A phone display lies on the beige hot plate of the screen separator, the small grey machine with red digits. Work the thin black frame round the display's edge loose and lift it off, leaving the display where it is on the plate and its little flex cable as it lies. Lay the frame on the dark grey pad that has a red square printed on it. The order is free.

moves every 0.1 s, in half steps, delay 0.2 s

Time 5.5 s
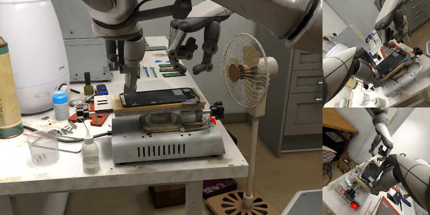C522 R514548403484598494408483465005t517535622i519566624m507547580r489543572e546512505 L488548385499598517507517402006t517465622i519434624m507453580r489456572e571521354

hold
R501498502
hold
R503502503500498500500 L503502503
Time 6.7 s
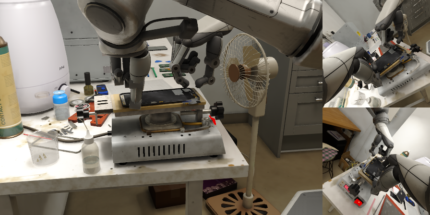C522 R515555403484599493408483464005t517535622i519566624m507547580r489543572e546516506 L489555386499598517508517402005t517465622i519434624m507453580r489456572e574526353

R503500503
hold
hold
hold
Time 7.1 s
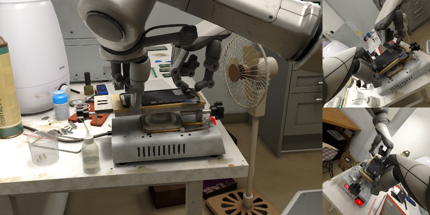C522 R515557403484599493408483464005t517535622i519566624m507547580r489543572e547516506 L489556386499598517508517402005t517465622i519434624m507453580r489456572e574527353

R501500502 L503500501
R501504502 L503504501
hold
Rt500500501
hold
Ri499501500
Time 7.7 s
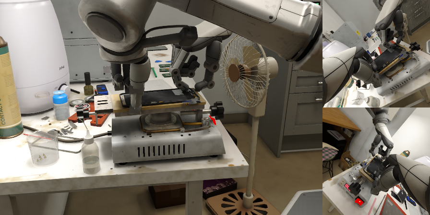C522 R515557404484598493409483464005t517535621i519566624m507547580r489543572e547517506 L489557386499598518508518402005t517465622i519434624m507453580r489456572e574527353

Rt500500501i500498500 Lt500498500i500502500
Rt500503501i500495500 Lt501495500i500505500
Rt501504501
Ri501495500 Lt500500499i500505500
Rt501505500i501495500 Lt500501499i501505500
Rt501505500i501495500 Li501505500
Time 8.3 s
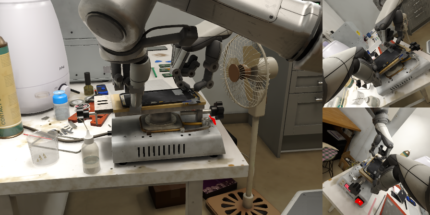C522 R515557404484598493409483464000t518538622i519563624m507546580r489543572e547517506 L489557385499598518508518402003t517463623i519436624m507453580r489456572e574527353

Rt500501500i500495500 Li501505500
Ri500495500 Li500505500
Rt501513495i502489494m500501498r500500498 Li500505500
R504504500t503525488i505479486m500500497r500500497 Li500501499
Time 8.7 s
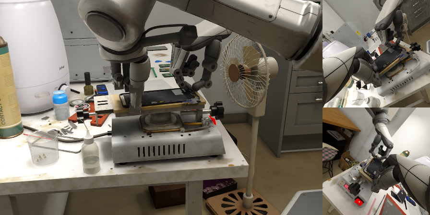C522 R515556404484598493408482464000t518540623i519559624m507546580r489543572e547517506 L489556386499598518508518402002t517464622i519440624m507453580r489456572e574527353

Rt504533481i506475479m500500496r500500497 Lt501491498i502508496m500500498r500500498
Rt504531482m500500497r500500497 Lt502480493i504518489m500500497r500500497
Rt504533481i506474479m500500497r500500497 Lt503471487i505525482m500500496r500500497
R500504500t504533481m500500497r500500497 Lt503471485i505523482m500500496r500500497
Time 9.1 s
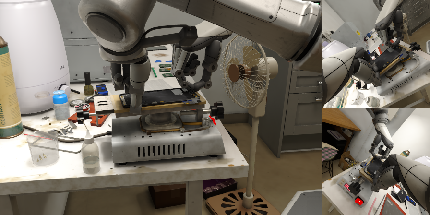C522 R515557404484598493408483464000t518542622i520555622m507547576r489543568e547517506 L489557385499598517508518402000t518461621i521446621m507453578r489456570e574527353

Rt504533481m500500497r500500497 L502502505t504470484i506525481r500500497
R501502502t504533481m500500497r500501497 L504504505t504470484i506526480m500500497r500500497
Rt504533480m500500497r500501497 Lt504470484m500500497r500499497
Rt504532480m500500497r500501497 Lt504469483m500500497r500499497
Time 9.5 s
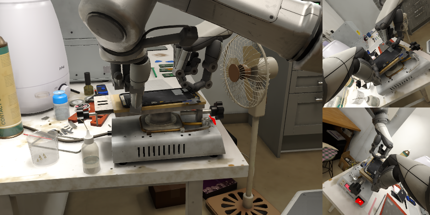C522 R516557404484598493408483464000t518542623i520556623m507547573r489544565e547517506 L489557385498598517509517402000t518460622i520446622m507453575r489456567e574527353

Rt504532480m500500497r500501498 Lt504469483m500500497r500499497
Rt504532480m500501498 Lt504469483m500500497r500499497
R500504500t504532481m500501498r500502499 L503504503t504469483m500499497
Rt504532481m500501499 Lt504469483r500499498
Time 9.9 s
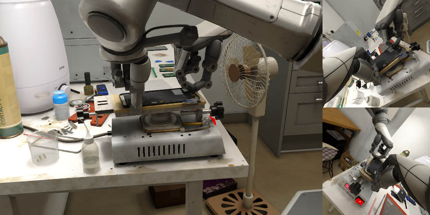C522 R516557404484598493408483464000t518543623i520556623m507547569r489545561e547517506 L489557385498598517509517402000t518460622i520447622m507453571r489455563e574527353

Rt504532480 Lt503469483m500499498r500499499
R500502500t504532480 Lt503469483m500499499r500499499
Rt504532481 L502504505t503469483
Rt504532481 Lt503469483
Rt504532481 Lt503469483
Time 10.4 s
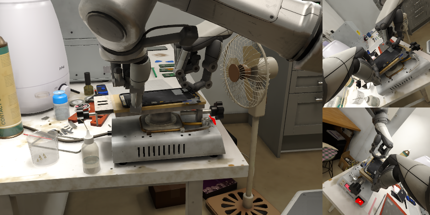C522 R516557404484598493408483464000t518542623i520556623m507548568r489547560e547517506 L489557385499598517509517402000t518460622i520447622m507452568r489454560e574527353

R499504503t504532481 Lt503469483i506525479
R499502503t504532481 L503504503t503469483
Rt504532481 Lt503469483
Rt504532481 Lt503470483
Rt504532481 Lt503470483
Rt504532481 Lt503470483
Rt504532481 Lt503470483
Rt504532481 Lt503470483
R500504500t504532481 Lt503470483
Rt504532481 Lt503470483
Rt504532481 Lt503470483
R499502503t504532481 Lt503470483
Rt504532481 Lt503470483
Rt504532481i507473478 Lt503470483
Rt504532481 Lt503470483
Rt504532481 Lt503470483
Rt504532481 Lt503470483
Rt504532481 Lt503470483
Rt504532481 Lt503470483
Rt504532481 Lt503470483
Rt504532481 Lt503470483
R500500500t504532481 L502500505t503470483
R500496500t504532481 L502498505t503470483
R499494503t504532481 L504496505t503470483
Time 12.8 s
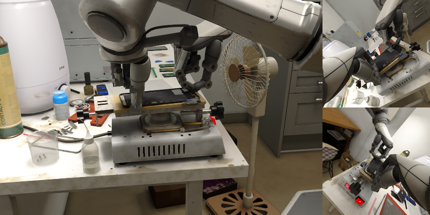C522 R516557404484598493408483464000t518543623i520556623m507548568r489547560e547517506 L489557385499598517509517402000t518460622i520447622m507451568r489453560e574527353

R499492503t504533481 L503492503t503470483
R501490502t504533480 L504490505t503470483i506525478
R501488502t504533480 L504488505t504467482i507528477
R501486502t504533480 Lt504467481
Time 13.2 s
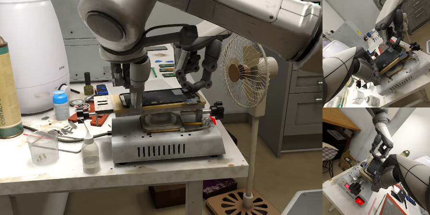C522 R516557404484599494408483464000t518542623i520555623m507548568r489547560e547517506 L489557385499598517509517402000t518460622i520447622m507451568r489453560e574527353

Rt504533480 L504486505t504467481i507527476
R501484502t504533480 Lt504467480i507527475
Rt504533480i507473477 L504486505t504467480
R501484502t504533479 Lt504467480
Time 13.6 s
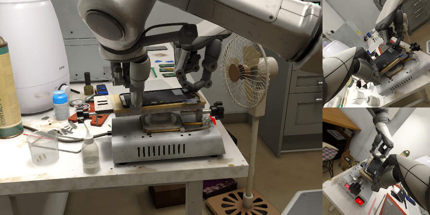C522 R516556403485599494408483464000t518542623i520555623m507548568r489547560e547516506 L489556385499598517509517402000t518460623i520447623m507451568r489453560e574527352

Rt504533479 Lt504467480
Rt504533479 Lt503467480
Rt504533479 Lt503467480
Rt504533479 Lt503467480
R501486502t504533479 L503488503t503467480
R501488502t504533479 L503490503t503467480
R501490502t504533479 L504492505t503467480i507528474
R501492502t504533479 L506494504t503467480
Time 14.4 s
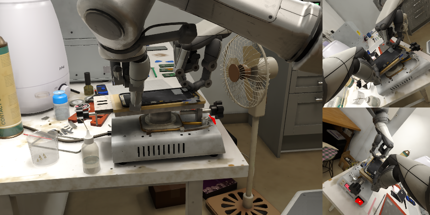C522 R515556404485599494408483464000t518543624i520555624m507548568r489547560e547516506 L489556385499598517509517402000t518460623i520447623m507451568r489453560e574526352

R501492502t504533479 L504496505t503467480
R501494502t504533479 L504496505t503467480
Rt504533479 L504498505t503467480
Rt504533479 Lt503467480
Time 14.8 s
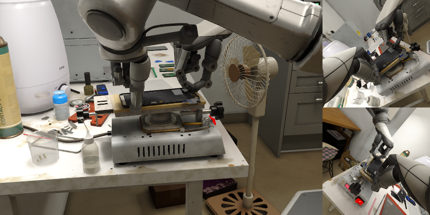C522 R516556403484599494408483464000t518543623i520555624m507548568r489547560e547516506 L489556385499598517509517402000t518460623i520447623m507451568r489453560e574527352

Rt504533479i507473476 Lt503467480
Rt504533479 Lt503467480
Rt504533479 Lt503469482i507526476
Rt504533479 Lt502474486i506522481m500500499
Rt504533479 Lt501479490i504518486r500499499
Rt504533479 Lt500485493i503513490m500499499
Rt504533479 Lt499489495i502510493
Rt504533479 Lt499491496i502508495
Rt504533479 Lt499492497i501506496m500501501r500501500
Rt504533479 L503498503t499493497i499505496r500501501
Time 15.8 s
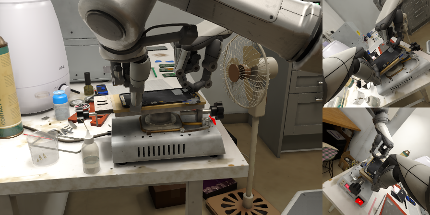C522 R516556403484599494408483464000t518543623i520555624m507548568r489547560e547517506 L489556385498598517508517402000t518461623i521447623m507451566r489452559e574527353

Rt504532479 Lt499493497i498504496m500501501
Rt504532480 Lt499494498i500503498m500500502r500501502
Rt504532480 Lt499494498m500500503r500501502
Rt504533480 Lt499495498r500501502
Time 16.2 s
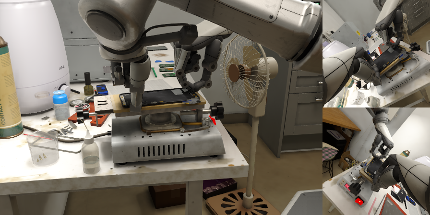C522 R516556404484599494408483464000t518543623i520555623m507548568r489547560e547517506 L489556386499598517508517402000t518461623i520447622m507452567r489454560e574527353

R501498502500500500500t504533480 Lt499495498m500501502r500500502
Rt504532480 Lt499495498m500501502r500500502
Rt504532480 Lt499495498
Rt504532480 Lt499495498
Rt504532480 Lt499495498
Rt504532480 Lt499495498i500502499
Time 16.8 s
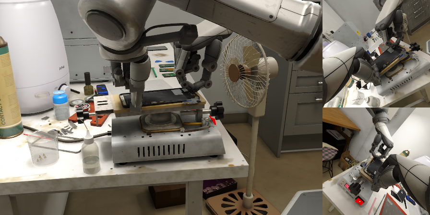C522 R515556404484599494408483464000t518543623i520555623m507548568r489547560e547517506 L489556385499598517508517402000t518461623i520447622m507453572r489454564e574527353

Rt503532480 Lt499495498m500500501
Rt503532480 L503500503t500495498i500501499r500501501
Rt503532480 Lt500495498
Rt503532480 L503500503t500495499
Rt503532480 Lt499495499
Rt503532480 Lt499495499i500502500
Rt503532480 L502500504t499496499m500500501
Rt503532480 Lt499496499
Rt503532480 Lt499496498
Rt503532480 L503500503t499495498
Rt503532480 L506500504t499495498
Rt503532480 L511500504t499495498
Rt503532480 L515500504t499495498
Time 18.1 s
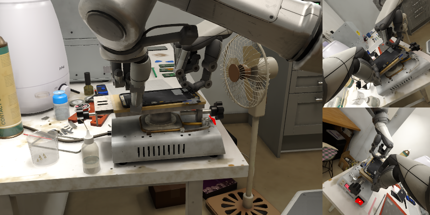C522 R515556404484599494408483464000t518543623i520555623m507548568r489547560e547517506 L490556385499598517508517402000t518461623i520447623m507453573r489455565e574527353

Rt503532480 L516500506t499495498
Rt503532480 L515500504t499495498
Rt503532480 L515500504t499495499i500501500
Rt503532480 L516500506t499495499
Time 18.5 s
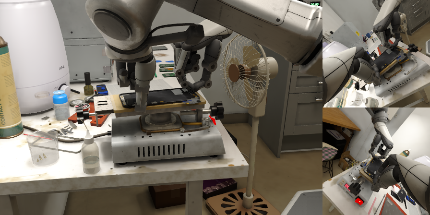C522 R515556404484599494408483464000t518543623i520555623m507548568r489547560e547517506 L492556386498598517508517402000t518461623i520448623m507453573r489455565e575528351

R503498501t503532480 L516500506t499495498
Rt503532480 L513502505t499495498
Rt503532480 L511502504t499495498
Rt503532480 L509500505t499495498
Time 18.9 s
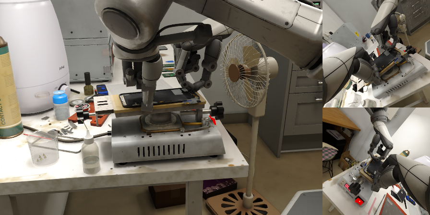C522 R515556404484599494408483464000t518543623i520555623m507548568r489547560e547517506 L494556387499598517508517402000t518461623i520447623m507453573r489455565e578530349

Rt503532480 Lt500495498
Rt503532480 Lt500495498
Rt503532480 Lt500495498
Rt503532480 Lt500490497i501504498m499500501r500500501
Rt503532480 L503502503t501480491i503514491
Rt503532480 Lt503469484i505523482m500499499r500500499
Rt503532480 Lt504466480i506526478m500500497r500499497
Rt503532480 Lt504465480m500500497
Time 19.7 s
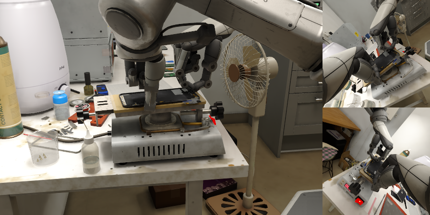C522 R515556404484599494408483464000t518543623i520555623m507548568r489547560e547517506 L495556387499598517508517402000t518461623i520447623m507453574r489455565e579531348

Rt503532480 Lt504465480m500500497r500499497
Rt503532480 Lt504465480m500499497r500499498
Rt503532480 Lt504466480r500499498
Rt503532480 Lt504466479i507527477
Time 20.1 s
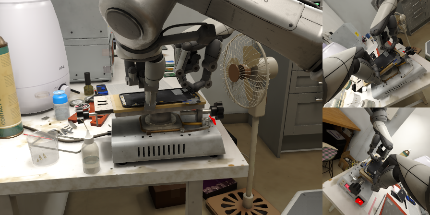C522 R516556404484599494408483464000t518543623i520555623m507548568r489547560e547517506 L495556387499598517509517402000t518460623i520447623m507453570r489454562e579531348

Rt503532480 Lt504466479
Rt503532480 Lt504466480
Rt503532480 Lt504466480
Rt503532480 Lt504466480i507527478
Rt503532480 Lt504465480
Rt503532480 Lt504465480
Rt503532480 Lt504465479
Rt503532480 Lt504465479
Rt503532480 L503502503t504466479
Rt503532480 L503500503t504466479
Rt503532480 L503496503t504466479
Rt503532480 L503494503t504465479
Rt503532480 L503492503t504465479
Rt503532480 L503490503t504465479
Rt503532480 L503488503t504466478
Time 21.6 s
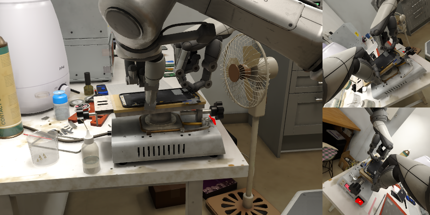C522 R516556404484599494408483464000t518543623i520555623m507548568r489547560e547517506 L495556387499598517509517402000t518460624i520447624m507452568r489453560e579531348

Rt503532480 Lt504466478i507527476
Rt503532480 Lt504464477i507528475
Rt503532480 Lt504464477
Rt503532480 Lt504464477
Rt503532480 Lt504464477
Rt503532480 Lt504464477
Rt503532480 Lt504464477
Rt503532480 Lt504464477
Rt503532480 Lt504464477
Rt503532480 Lt504464477
Rt503532481 Lt504464477
Rt503532481 Lt504464477
Rt502532481 Lt504464477
Rt502532480 Lt504464477
Rt502532480 L502490505t504464477
Rt502532480 L502494505t504464477
Rt502532481 L504496505t504464477
Rt502532480 L504500505t504464477
Rt502532480 L504502505t504464477
Rt502532480 Lt504464477
Rt502532480 Lt504464477i507528476
Rt502532480 Lt504464477
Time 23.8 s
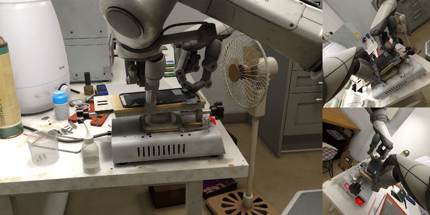C522 R516556404484599494408483464000t518543623i520555623m507548568r489547560e547517506 L495556387499598517509517402000t518459624i520447624m507451568r489453560e579531348

Rt502532480 Lt504464477
Rt502532480 Lt503467479i506526479m500499499
Rt502532480 Lt503472484i505521484r500499499
Rt502532480 Lt502477488i504517489m500499498
Rt502532480i507473475 Lt501482491i503511493
Rt502532480 Lt500485493i501508495
Rt502532481 Lt500488494i501507496m500500501
Rt502532481i507473476 Lt500489495i501506497r500501500
Rt502532481 Lt500490496i501505497m500501501r500501501
Rt502532481 Lt501491497m500501501
Rt502532481 Lt501491497i501504498m500501502r500501502
Rt502532481 L509500505t501492497m500501503r500501502
Rt502532481 L513500505t501493497m500500504r500501503
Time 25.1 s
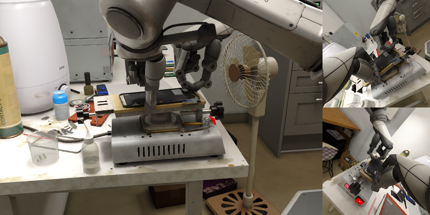C522 R515556404484599494408483464000t518543623i520555623m507548568r489547560e547517506 L495556387499598517508517402000t518460623i520447623m507451567r489453560e579531348

Rt502532481 L514500507t501493497r500501503
Rt502532481 L514502507t501493497m500500503
Rt502532481 L516500506t501492497
Rt502532481 L515500504
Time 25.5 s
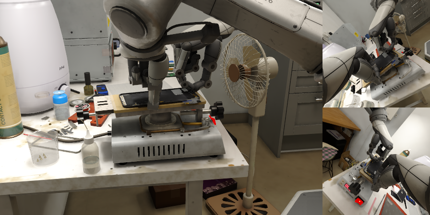C522 R515556404484599494408483464000t518543623i520555623m507548568r489547560e547517506 L497556387499598517508517402000t518461623i520447623m507452571r489455564e580532346

Rt502532481 L515500504
Rt502532481 L515500504
Rt502532481 L516500506
Rt502532481 L513500505
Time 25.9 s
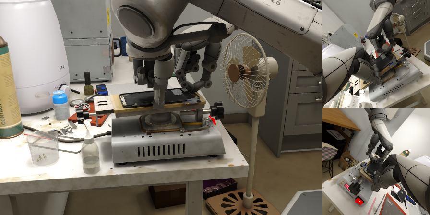C522 R515556404484599494408483464000t518543623i520555623m507548568r489547560e547517506 L499556388498598517508517402000t518460623i520447623m507452573r489455564e582533345

Rt502532481
Rt502532481
Rt502532481 L505500502
Rt502532481
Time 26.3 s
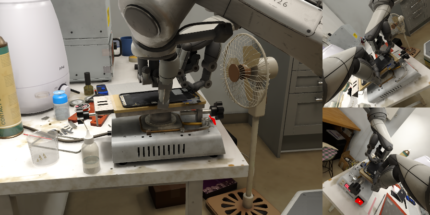C522 R515556404484599494408483464000t518543623i520555623m507548568r489547560e547517506 L501556388499598517508517402000t518460623i520447623m507452573r489455565e583534344

Rt502532481 L505502502t501488496i501508496m500500501r500500501
Rt502532481 Lt503478490i504517489
Rt502532480i507473475 Lt504467482i506525479m500500499r500500499
Rt502532480 Lt505464478i507529475m500500497r500499497
Rt502532481 Lt505464478
Rt502532481 Lt505464478m500500497r500499497
Rt502532481 Lt505464478m500499497
Rt502532481 Lt505464478
Rt502532481 Lt505465478
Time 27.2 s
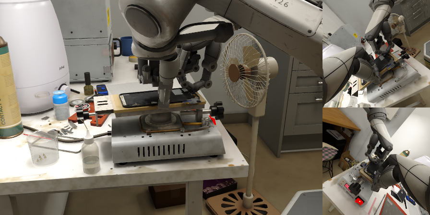C522 R516556404484599494408483464000t518543623i520555623m507548568r489547560e547517506 L501556388499598517509517402000t518459623i520447624m507452570r489454562e583534344

Rt502532481 Lt505465478
Rt502532480 Lt505465478
Rt502532480 Lt505464478
Rt502532481 Lt505464478
Rt502532481 Lt505464478
Rt502532481 Lt505465478
Rt502532481 Lt505465478
Rt502532481 Lt505465478
Rt502532481 Lt505464478
Rt502532481 L504500505t505464478
Rt502532481 L504496505t505464478
Rt502532481 L504492505t505464478
Rt502532481 L506490504t505464477
Rt502532481 L504488505t505465477
Rt502532480 L504486505t505465477
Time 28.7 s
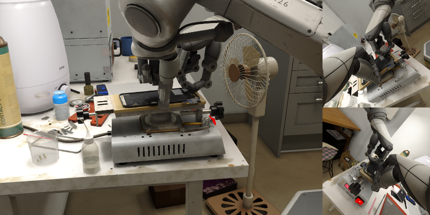C522 R515556404484599494408483464000t518543623i520555623m507548568r489547560e547517506 L501556388499598517509517402000t518459624i520447624m507451568r489454561e583534344

Rt502532481 Lt505465477
Rt502532481 Lt505465477
Rt502532481 Lt505465477
Rt502532481 Lt505465477
Rt502532481 Lt505465477
Rt501532481 Lt505465477
Rt501532481 Lt505465476
Rt501532481 Lt505465476
Rt501532481 Lt505465476
Rt501532481 Lt505465476
Rt501532481 Lt505465476
Rt501532481 Lt505465476
Rt501532481 Lt505465476
Rt501532481 Lt505465476
Rt501532481 L505488506t505465476
Rt501532481 L505492506t505465476
Rt501532481 L504496505t505465476
Rt501532481 L504498505t505465476
Rt501532481 L504502505t504465476
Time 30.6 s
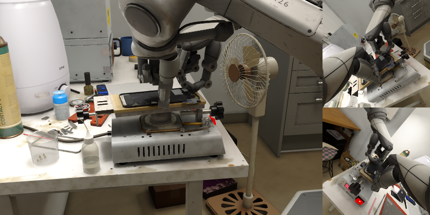C522 R515556404484599494408483464000t518543623i520555623m507548568r489547560e547517506 L501556388499598517509517402000t518458624i520446624m507451568r489454561e583534344

Rt501532481 Lt504465476
Rt501532481 Lt504465476i507529475
Rt501532481 Lt504465476
Rt501532481 Lt504465476
Rt501532481 Lt504467479i506527478m500500499r500499499
Rt501532481 Lt503472483i505522483
Rt501532481 Lt502477487i504518488m500499498r500499499
Rt501532481 Lt501483490i502513492
Rt501532481 Lt501486493i502509495
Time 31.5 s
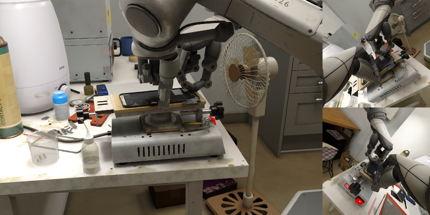C522 R515556404484599494408483464000t518543623i520555623m507548568r489547560e547517506 L501556388499598517509517402000t518459624i520447624m507451567r489453560e583534344

Rt501532481 Lt500488494i501507496m500500501
Rt501532481 Lt501490495i500506496
Rt501532481 Lt501490496m500501501
Rt501532481 L503500503t501491496i501505497m500501501r500501501
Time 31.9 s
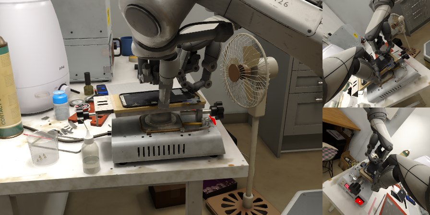C522 R515556404484599494408483464000t518543623i520555623m507548568r489547560e547517506 L501556388499598517508517402000t518460624i521447624m507451567r489453559e583534344

Rt501532481 L504500505t501492497i501505498m500501502r500501502
Rt501532481 L509500505t501492497m500501503r500501503
Rt501532481 L511500506t501492497r500501503
Rt501532481 L513500505t501492497i500504498m500500503
Rt501532481 L513500505t501492497
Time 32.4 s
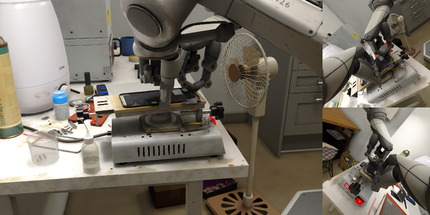C522 R515556404484599494408483464000t518543623i520555623m507548568r489547560e547517506 L502556388499598517508517402000t518460623i520447624m507452570r489454562e583535344

Rt501532481 L513500505t501492497r500501501
Rt501532481 L513500505t501493497m499500501
Rt501532481 L513500505
Rt501532481 L513500505m500500501r500500501
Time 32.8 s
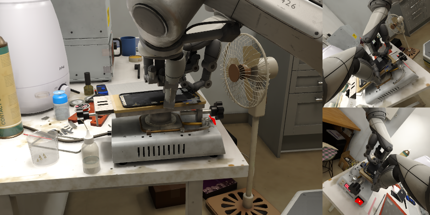C522 R515556404484599494408483464000t518543623i520555623m507548568r489547560e547517506 L504556389499598517508517402000t518460623i520447624m507452572r489455564e585536343

Rt501532481
Rt501532481
Rt501532481
Rt501532481
Rt501532481 Lt501488495i501508495m500500501r500500501
Rt501532481 L503502503t503478490i504517489
Rt501532481i507472475 Lt504468482i506526479m500500499r500500499
Rt501532481 Lt505464479i507529475m500500497r500499497
Rt501532481 Lt505464478
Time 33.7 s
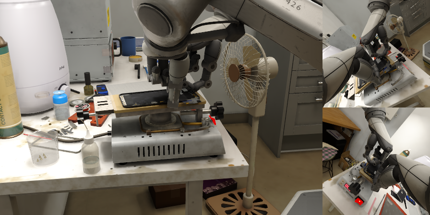C522 R515556404484599494408483464000t518543623i520555623m507548568r489547560e547517506 L505556389499598517508517402000t518460623i520447624m507452573r489455566e586536342

Rt501532481 Lt505464478m500500497r500499497
Rt501532481 Lt505465478m500499498
Rt501532481 Lt505465478m499499498r500499498
Rt501532481 Lt505465478
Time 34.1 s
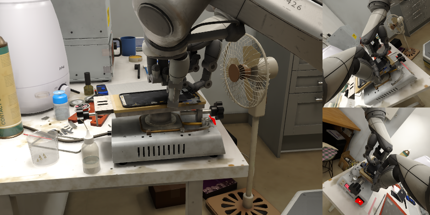C522 R515556404484599494408483464000t518543623i520555623m507548568r489547560e547517506 L505556389499598517509517402000t518459623i520447624m507452570r489454562e586536342

Rt501532481 Lt505465478
Rt501532481 Lt505465478
Rt501532481 Lt505465478
Rt501532481 Lt505465478
Rt501532481 Lt505465478
Rt501532481 Lt505465478
Rt501532481 Lt505465478
Rt501532481 Lt505465478
Rt501532481 Lt505465478
Rt501532481 L504498505t505465478
Rt501532481 L504494505t505465478
Rt501532481 L504492505t505464478
Rt501532481 L506488504t505464478
Rt501532481 L504486505t505465477
Rt501532481 L504486505t505465477
Rt501532481 Lt505464477
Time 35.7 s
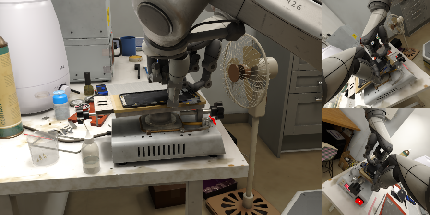C522 R515556404484599494408483464000t518543623i520555623m507548568r489547560e547517506 L505556389499599517509517402000t518459624i520446624m507451568r489453560e586536342

Rt501532481 Lt505464477
Rt500532481 Lt505464477
Rt500532481 Lt505464476
Rt500532481 L504486505t505465476
Rt500532481 Lt505465476
Rt500532481 Lt505464476
Rt500532481 Lt505464476
Rt500532481 Lt505464476
Rt500532481i507472474 Lt505464476
Rt500532481 Lt505464476
Rt500532481 Lt505464476
Rt500532481 Lt505464476
Rt500532481 Lt505464476
Rt500532481 Lt505464476
Rt500532481 L504490505t505464476
Rt500532481 L504494505t505464476
Rt500532481 L504498505t505464476
Rt500532481 L504500505t505464476
Rt500532481 Lt504464476
Rt500532481 Lt504464476
Rt500532481 Lt504464476
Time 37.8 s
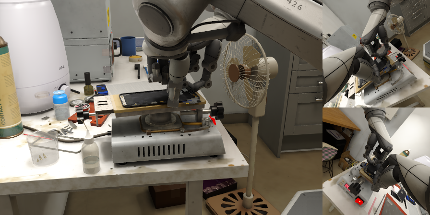C522 R515556404484599494408483464000t518543623i520555623m507548568r489547560e547517506 L505556389499598517509517402000t518458624i520446624m507451568r489453560e586536342

Rt500532481 Lt504464476
Rt500532481 Lt504467479i506527478m500500499
Rt500532481 Lt503472483i505523483r500500499
Rt500532481 Lt502477487i504518488m500499498
Rt500532481 Lt501482490i502513492
Rt500532481 Lt501485493i502509495
Rt500532481 Lt500488494i501508495m500501501
Rt500532481 Lt501489495i500507496
Rt500532481 Lt501490495i500506496
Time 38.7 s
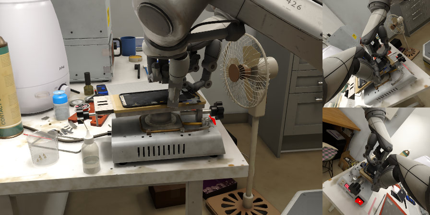C522 R515556404484599494408483464000t518543623i520555623m507548568r489547560e547517506 L505556389499598517509517402000t518459624i521446625m507450566r489453560e586536342

Rt500532481 Lt501491496m500500501r500500501
Rt500532481 L502500504t501491497m500500502r500501502
Rt500532481 L495498502t501492497i501505497m500500503r500501503
Rt500532481 L489498500t501492497m500501503
Rt500532481 L485498500t501492497m500501503r500501502
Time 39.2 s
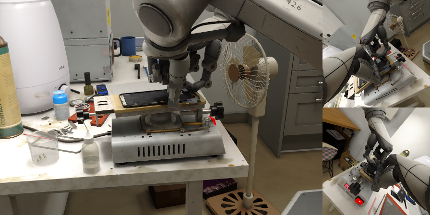C522 R515556404484599494408483464000t518543623i520555623m507548568r489547560e547517506 L505556389499598517508517402000t518459623i520446624m507452568r489454561e586536342

Rt500532481 L483498501t501493497r500501502
Rt500532481 L482498499m500500502
Rt500532481 L483498501
Rt500532481 L485498500t501493498m500500502r500500501
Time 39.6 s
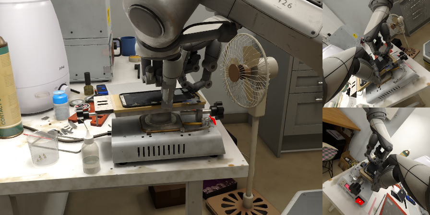C522 R516556404484599494408483464000t518543623i520555623m507548568r489547560e547517506 L502556388499598517508517402000t518459623i520446623m507453571r489455564e584535344

Rt500532481 L485498500
Rt500532481 L483498501
Rt500532481 L483498501
Rt500532481 L483498501
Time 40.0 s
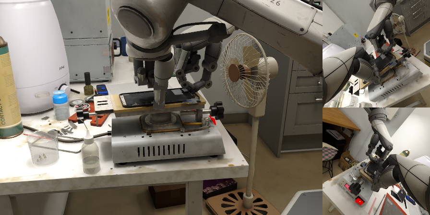C522 R516556404484599494408483465000t518543623i520555623m507548568r489547560e547517506 L499556387499598518508518402000t518460623i520447623m507453573r489455565e581533346

Rt500532481 L483498501
Rt500532481 L485498500
Rt500532481 L485498500
Rt500532481 L483498501
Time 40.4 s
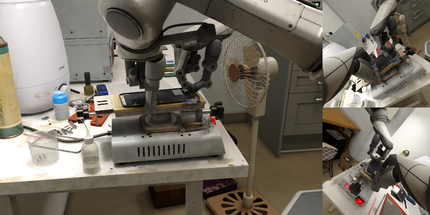C522 R516556403484599494408483465000t518543623i520555623m507548568r489547560e547517506 L495556387499598518508518402000t518460624i520447623m507453573r489455565e578531348

Rt500532481 L483498501
Rt500531482 L483498501
Rt500532482 L483498501
Rt500532482 L486498502
